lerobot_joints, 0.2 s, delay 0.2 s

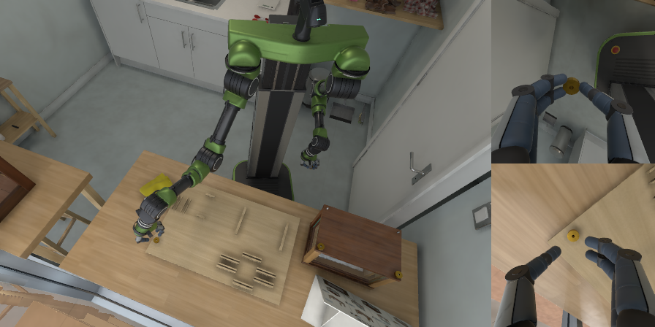R joints 33 37 74 -13 -74 -161, 613 -601 907, -1 1 -100, -60 80 1, 36, tips 0 -27 145, 12 26 147, -12 26 147. L joints -6 -52 135 20 -85 87, 141 225 748, 2 35 -94, -12 -93 -35, 17, tips 0 17 145, 12 -17 146, -12 -17 146. Torso joints 577. Base. Camera 973 -274 2038, -55 7 -83, 3 100 6
{"right_j1.pos": 33.4, "right_j2.pos": 37.2, "right_j3.pos": 74.2, "right_j4.pos": -13.0, "right_j5.pos": -74.1, "right_j6.pos": -160.7, "right_grip.pos": 28, "right_thumb_x.pos": 0.0, "right_thumb_y.pos": -27.0, "right_thumb_z.pos": 145.4, "right_index_x.pos": 11.5, "right_index_y.pos": 25.7, "right_index_z.pos": 146.7, "right_middle_x.pos": -11.5, "right_middle_y.pos": 26.0, "right_middle_z.pos": 146.9, "left_j1.pos": -6.1, "left_j2.pos": -52.0, "left_j3.pos": 135.4, "left_j4.pos": 19.7, "left_j5.pos": -85.2, "left_j6.pos": 87.5, "left_grip.pos": 14, "left_thumb_x.pos": 0.0, "left_thumb_y.pos": 17.0, "left_thumb_z.pos": 145.5, "left_index_x.pos": 11.5, "left_index_y.pos": -17.2, "left_index_z.pos": 146.1, "left_middle_x.pos": -11.5, "left_middle_y.pos": -17.5, "left_middle_z.pos": 146.0, "t1.pos": 576.7, "forward.pos": 0.0, "left.pos": 0.0, "turn_left.pos": 0.0}

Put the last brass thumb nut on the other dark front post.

{"right_j1.pos": 33.7, "right_j2.pos": 36.3, "right_j3.pos": 72.8, "right_j4.pos": -13.2, "right_j5.pos": -71.3, "right_j6.pos": -160.2, "right_grip.pos": 28, "right_thumb_x.pos": 0.0, "right_thumb_y.pos": -26.7, "right_thumb_z.pos": 145.3, "right_index_x.pos": 11.5, "right_index_y.pos": 25.8, "right_index_z.pos": 146.6, "right_middle_x.pos": -11.5, "right_middle_y.pos": 26.1, "right_middle_z.pos": 146.9, "left_j1.pos": -6.3, "left_j2.pos": -52.0, "left_j3.pos": 135.4, "left_j4.pos": 19.7, "left_j5.pos": -85.2, "left_j6.pos": 87.6, "left_grip.pos": 2, "left_thumb_x.pos": 0.0, "left_thumb_y.pos": 10.0, "left_thumb_z.pos": 143.3, "left_index_x.pos": 11.5, "left_index_y.pos": -11.6, "left_index_z.pos": 144.3, "left_middle_x.pos": -11.5, "left_middle_y.pos": -11.7, "left_middle_z.pos": 144.1, "t1.pos": 576.8, "forward.pos": 0.0, "left.pos": 0.0, "turn_left.pos": 0.0}
